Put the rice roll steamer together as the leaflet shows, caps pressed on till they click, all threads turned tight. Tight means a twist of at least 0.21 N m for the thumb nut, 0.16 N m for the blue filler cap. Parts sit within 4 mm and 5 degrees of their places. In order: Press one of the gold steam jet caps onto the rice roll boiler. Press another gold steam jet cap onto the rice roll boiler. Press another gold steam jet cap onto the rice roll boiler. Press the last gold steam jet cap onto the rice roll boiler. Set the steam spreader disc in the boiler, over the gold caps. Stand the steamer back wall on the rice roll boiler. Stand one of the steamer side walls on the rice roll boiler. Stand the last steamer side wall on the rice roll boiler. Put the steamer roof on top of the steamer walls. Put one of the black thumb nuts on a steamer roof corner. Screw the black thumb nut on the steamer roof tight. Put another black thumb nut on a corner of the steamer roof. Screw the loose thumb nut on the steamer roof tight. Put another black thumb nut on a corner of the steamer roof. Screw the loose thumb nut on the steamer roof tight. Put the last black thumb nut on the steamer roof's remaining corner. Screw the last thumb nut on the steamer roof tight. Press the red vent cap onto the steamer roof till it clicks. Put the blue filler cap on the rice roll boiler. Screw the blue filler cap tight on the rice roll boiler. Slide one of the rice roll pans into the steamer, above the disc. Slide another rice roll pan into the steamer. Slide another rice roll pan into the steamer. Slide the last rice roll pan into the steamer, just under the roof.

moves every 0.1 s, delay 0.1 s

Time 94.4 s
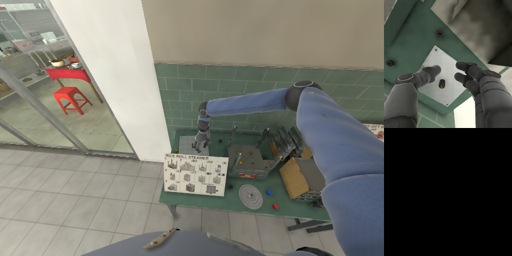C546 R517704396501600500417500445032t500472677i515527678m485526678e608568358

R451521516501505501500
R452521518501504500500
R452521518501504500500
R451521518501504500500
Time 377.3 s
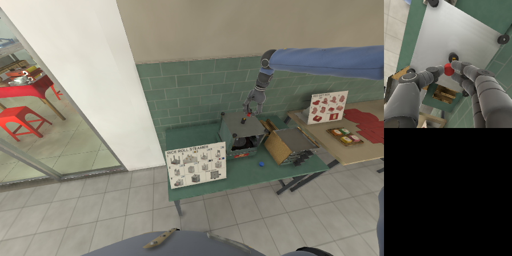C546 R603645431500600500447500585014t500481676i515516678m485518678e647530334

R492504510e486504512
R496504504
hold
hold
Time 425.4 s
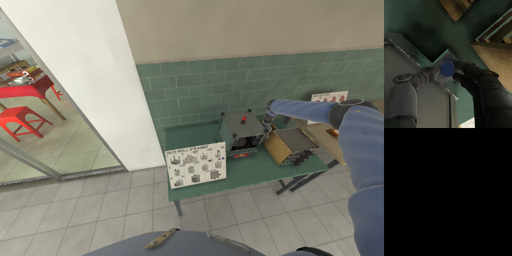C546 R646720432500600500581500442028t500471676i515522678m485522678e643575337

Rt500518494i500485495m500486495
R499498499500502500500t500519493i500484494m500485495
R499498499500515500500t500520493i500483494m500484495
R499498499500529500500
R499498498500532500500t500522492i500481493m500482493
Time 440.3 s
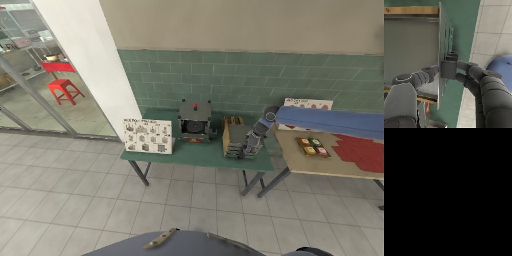C546 R601694391502598520492520402035t500471676i515528678m485527678e673566308

R496497469
R495497461
R495497453
R494497447e515500473
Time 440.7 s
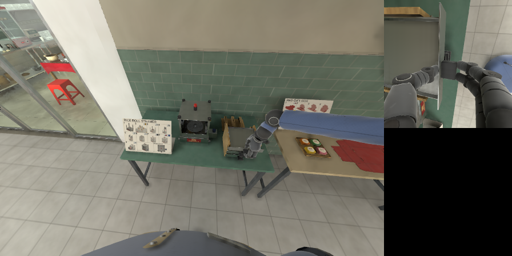C546 R600694380502598520492520402035t500471676i515528678m485528678e677567301

R494497444e516499471
R494496444e515500470
R494497443e515501469
R493496443
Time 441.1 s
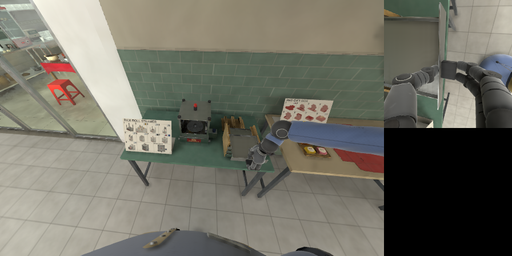C545 R598693358502598520492520402035t500471676i515528678m485528678e683567291

R493496442
R492495444
R485497448e505504483
R475498455e499507500
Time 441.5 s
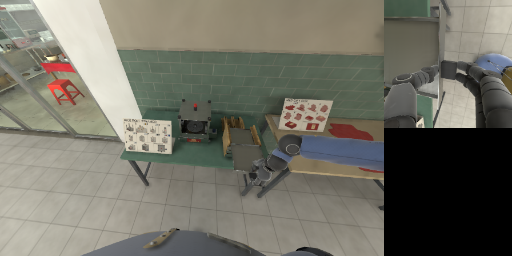C545 R595692334502598520492520402035t500471676i515528678m485528678e687568280

R462501474e486517526
R453503493e473521549
R449504505e465519561
R449503508e461516561
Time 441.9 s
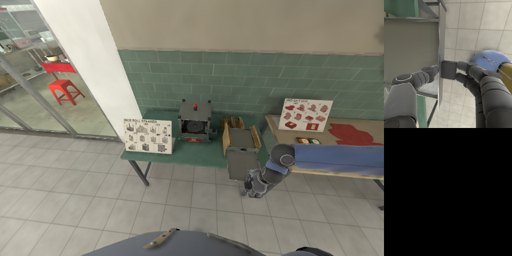C545 R581693323501598520492520402035t500471676i515528678m485527678e681574292

R451503509e457514558
R450503508e452514556
R449503508502501499500e448514556
R448503510e445513552
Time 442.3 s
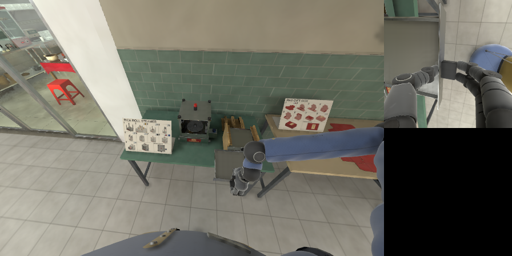C546 R561696326502598520492520402035t500471676i515528678m485527678e662580319

R446504511e445513547
R446504512e444512541
R446503515e442503540
R449503521502500500500e441481541
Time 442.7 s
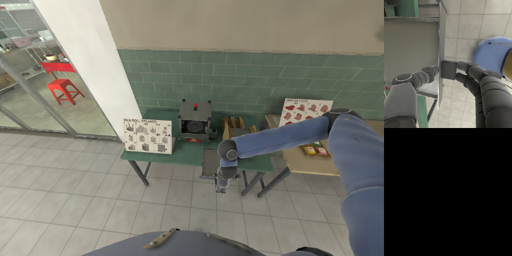C546 R539698331502598520491520403035t500471676i515528678m485528678e637585340

R453502529e442459541
R459502537e452465529
R463501542e467483516
R466501544e477496509
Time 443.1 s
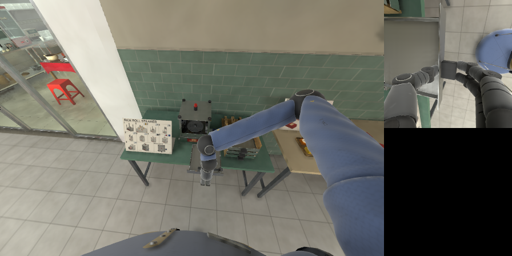C546 R520701343503598521491521403035t500471676i515528678m485528678e611574356

R468501543e479501507
R470501540e480500507
R472500535
R477499527503500500500
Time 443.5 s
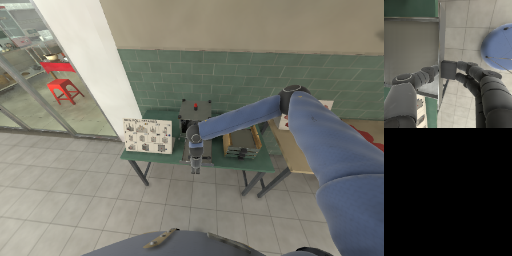C546 R506702361502598520491520403035t500471676i515528678m485527678e600573361

R483499520
R489499513
R494499508
R497498502
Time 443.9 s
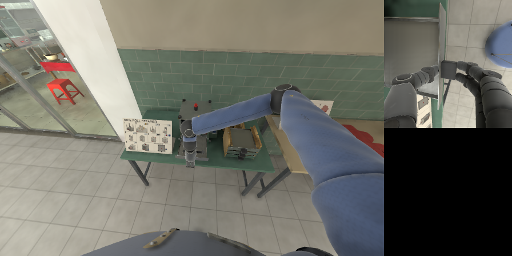C546 R499703370503598521491521403035t500471676i515528678m485527678e594573362

hold
hold
R499498499502500500500
hold
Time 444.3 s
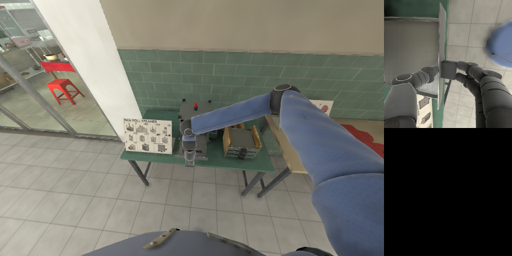C546 R498703371502598521491522403035t500471676i515528678m485527678e594574362

R499498501
R500498505
R501497510
R502497514
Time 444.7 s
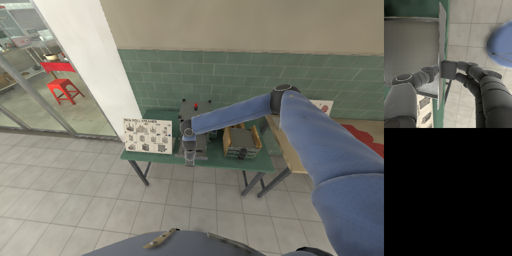C546 R499703372502598522491522403035t500471676i515528678m485528678e594574362

R501497514502500501500
R500498512
R500498508
hold
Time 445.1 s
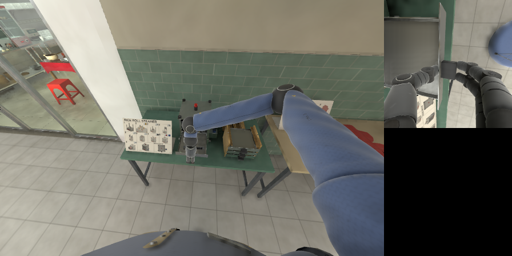C546 R499703378501598522491522403035t500471676i515528678m485527678e596573362

R499497500
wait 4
Rt500530488m500476491
R500499499
hold
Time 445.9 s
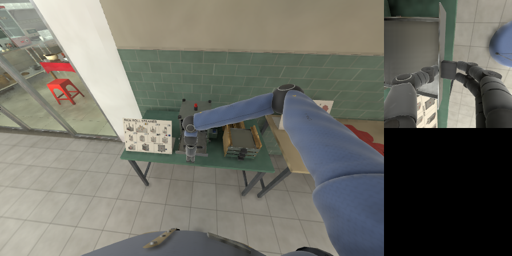C546 R500703379501597522491522403035t500471676i515528678m485527678e596573362

R499498499
hold
hold
R499498504
R500498512
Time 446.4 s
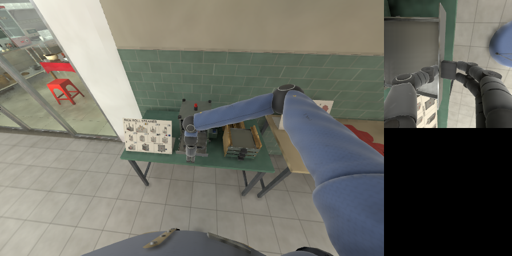C546 R500703379501597522491522403035t500470676i515528678m485527677e597573362

R501498521e500497500
R502498527e499494501
R502498533
R503498540
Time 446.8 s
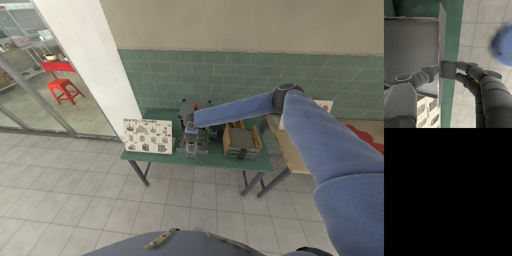C546 R500703387501598522491522403035t500470676i515528678m485527677e596572362

R504498545
R504499547
R503499546
R503499543e489499503
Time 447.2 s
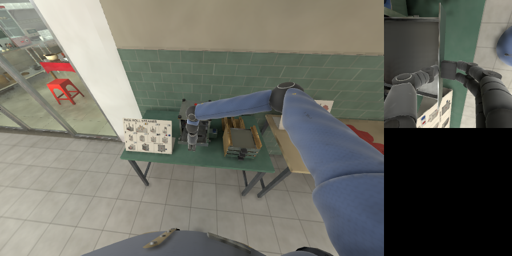C546 R502703406501598522491522403035t500470676i515528678m485527677e595571362

R502499536
R502499530
R502499523
R501498517
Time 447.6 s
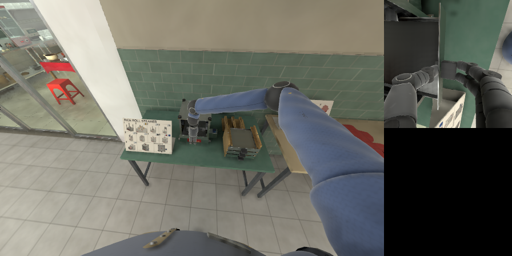C546 R504704422501598521491521403035t500470676i515528678m485527677e591571363

R500498509
R499498503
hold
hold
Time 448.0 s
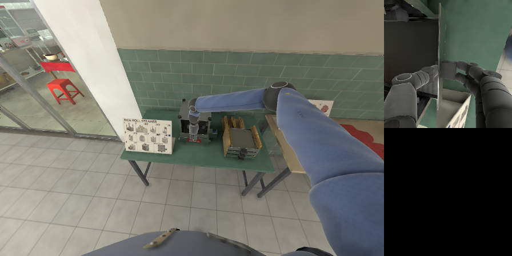C546 R504705427501598522491522403035t500470676i515528678m485527677e589572363

R499498501t500528490i500478493m500478493
R499500503500500499500t500513496i500490497m500490497
R499501503502500499500t500499500i500501500m500501500
R499501502506500499500t500498500i500502500m500502500
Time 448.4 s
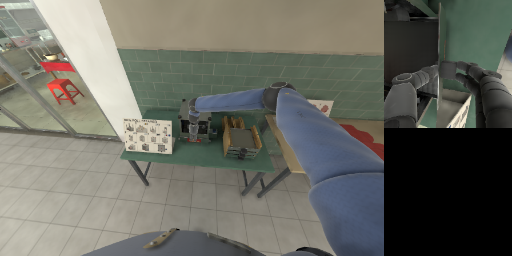C546 R504705428502598521491522403035t500470677i515528678m485527678e589572364

R500499500510500498500t500497500i500503500m500503500
R500496499514500498500t500497500i500503500m500503500
R499494500515500499500i500503500m500503500
R499494502515500499500t500498500i500502500m500502500
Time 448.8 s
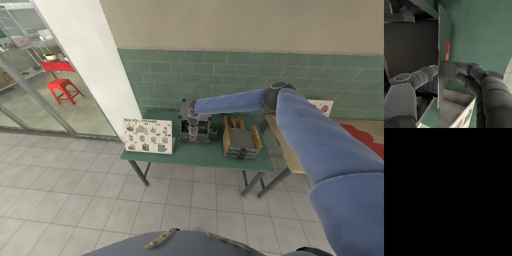C546 R505705429504594533491534406043t500466677i515531678m485531678e590572363

R499494505515500498500e499500500
R499495506516500498500e499501500
R499496507516500499500e499501500
R499497506514500499500t500501500e498503500
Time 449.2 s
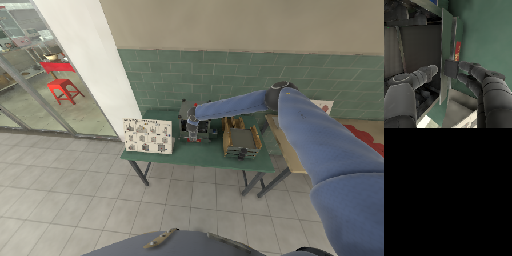C546 R504703432505585553492553416047t500464677i515534678m485534678e591571363

R499497505509500499500e498504500
R499498503
hold
Ri500498500m500498500
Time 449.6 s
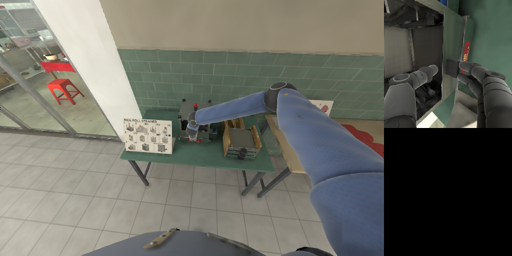C546 R505702434506577564493564423047t500465677i515535678m485534678e591572363

Rm500497499
hold
R499499500t500496499i500501499m500500499
R499498496498500500500t500496500m500501500
R498497490494500501500i500502500m500502500
R498496482490500501500
R500495477488500501500m500502501
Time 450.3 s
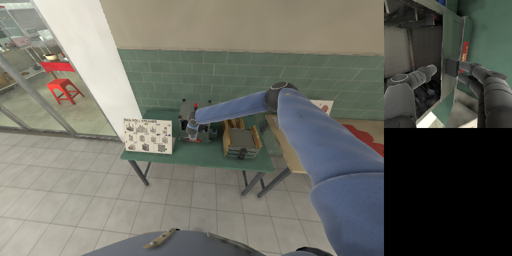C546 R504701433506579561493561421052t500462677i515536677m485536677e591571363

R509491474488500501500
R520487473489500501500i500501500
R532482475491500500500
R541480477493500500500e541480488
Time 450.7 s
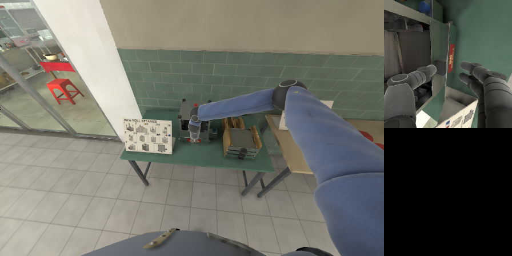C546 R509699422504588548492548413054t500461677i515537678m485538678e599568361

R545478478495500500500
R546478478495500500500
R545478478495500500500
R545479478495500500500e545483477
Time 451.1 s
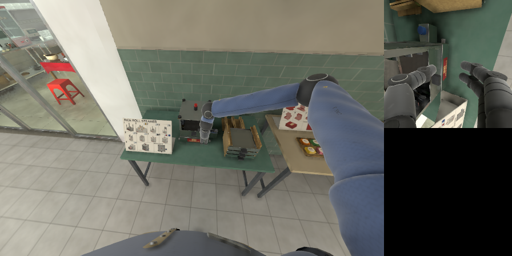C546 R526690413504591541492541409054t500461677i515538678m485538678e617560355

R545478478495500500500
R545478478494500500500
R545479478495500500500e542484473
R545481479495500500500e540484471
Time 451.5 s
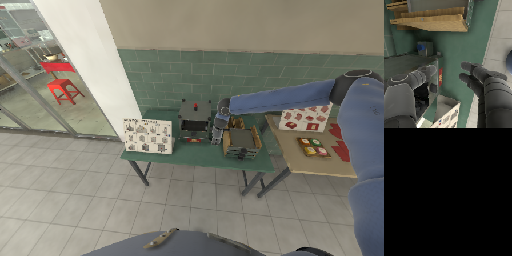C546 R545682404503594535492535407054t500461677i515538678m485538678e636553345

R547485480495500500500e541488467
R549492482495500500500e539494467
R549504486495500500500e536503467
R548513490496500500500e532509469
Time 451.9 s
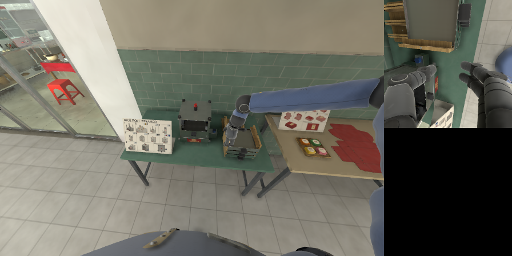C546 R566677396503596529492529405054t500461677i515538678m485538678e652547332

R546522492497500500500e528514472
R544525495497500500500e523513475
R540525496e520513478
R535522496498500500500e516512481
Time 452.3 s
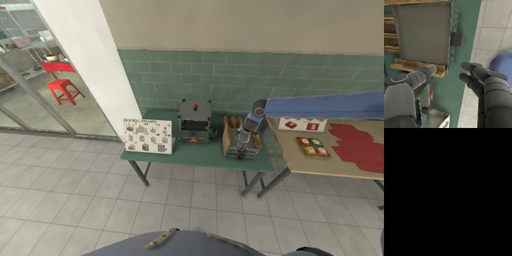C546 R585685393502597524492524403054t500461677i515538678m485538678e664551320

R529517495e514510483
R522512497499500500500e511506488
R515508498
R508505498
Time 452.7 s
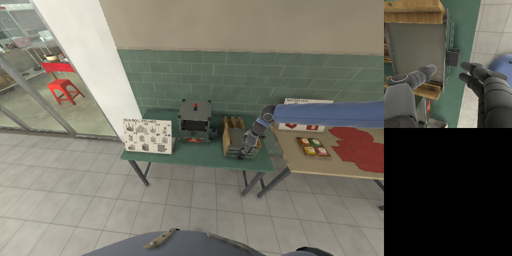C546 R598693392502598521492522403054t500461677i515538678m485538678e669554314

R503502499
R500499499
hold
R499498499
R499500499
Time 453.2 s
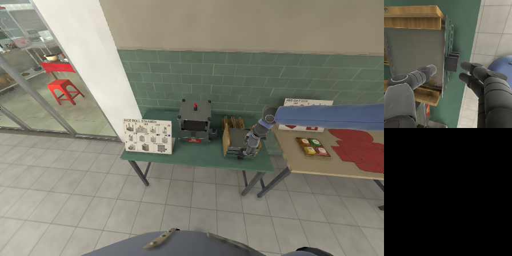C546 R601695392502598521492521403054t500461677i515538678m485538678e670555312

R499507500500501500500
R500515500
R500519500
R499519499
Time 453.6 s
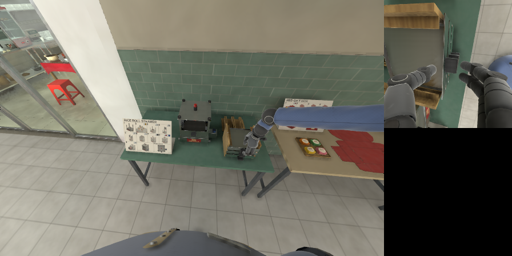C546 R601699392502598521491521403054t500461677i515538678m485538678e669557313

R498515499
R498510499500500500500
R499505498
hold
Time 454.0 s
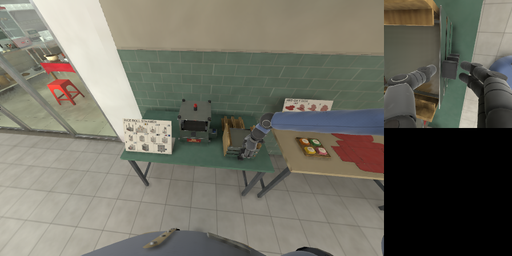C546 R601706392502598521491521403054t500461677i515538678m485538678e668562314

hold
hold
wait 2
R498498500
hold
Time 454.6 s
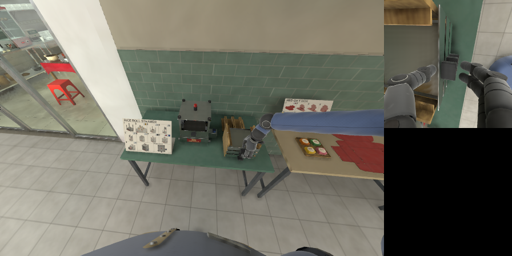C546 R601707392502598521491521403054t500461677i515538678m485538678e668562314

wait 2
Rt500505500i500495500m500495500
hold
Rt500505500m500494500
Rt500505500i500496500m500495500
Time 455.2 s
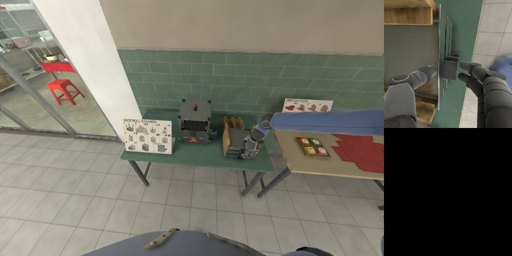C546 R601706392502598521491521403047t500465677i515534678m485534678e668562315

R499498499t500505500i500496500m500495500
Rt500505500i500496500m500495500
Rt500501500i500496501m500499500
Rt500502499i500499500m500498499
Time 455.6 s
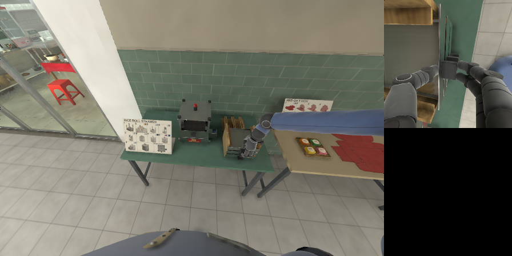C546 R601706392502598521491521403039t500469677i515530679m485530679e668562315

Rt500513496i500492498m500490497
Rt500525491i500483494m500481494
Rt500532487i500477492m500475492
Rm500475491
Ri500477492
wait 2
R498498490
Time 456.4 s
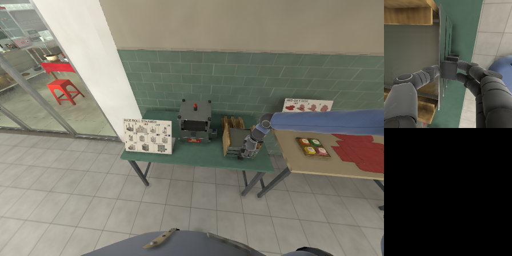C546 R601706392502598520491520403035t500472676i515529678m485529678e668562315

R497497480e507499491
R496497469e510498487
R495497462
R495498452
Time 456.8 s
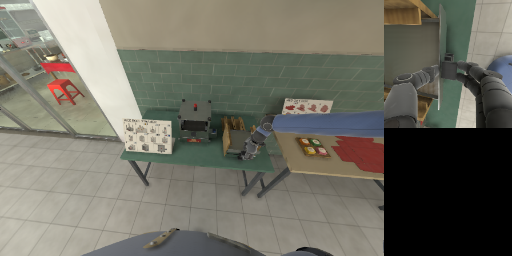C546 R600706385502598520491521403035t500472676i515529678m485529678e670561312

R494497447
R493497444e516503474
R493496444e514501475
R493496443e515502473
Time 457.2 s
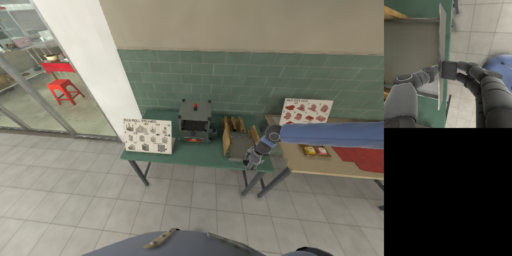C545 R598706364502598521491521403035t500472676i515529678m485529678e677562302

R493496444e516511467
R493496443e517517462
R492495444
R485495447
